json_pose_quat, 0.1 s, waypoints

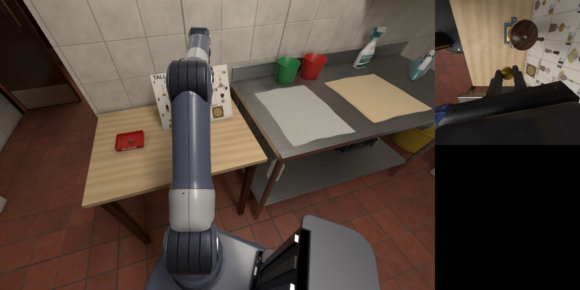R 283 -567 279, 1 0 -100, 82 -57 1, 25. Camera -32 78 745, 23 -62 -75, -93 -35 0
{"arm": {"position": [0.283, -0.567, 0.279], "rotation": [0.004, 0.886, 0.463, 0.004], "gripper": 0.025}}

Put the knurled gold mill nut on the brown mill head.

{"arm": {"position": [0.308, -0.563, 0.289], "rotation": [0.004, 0.771, 0.637, 0.002], "gripper": 0.000}}
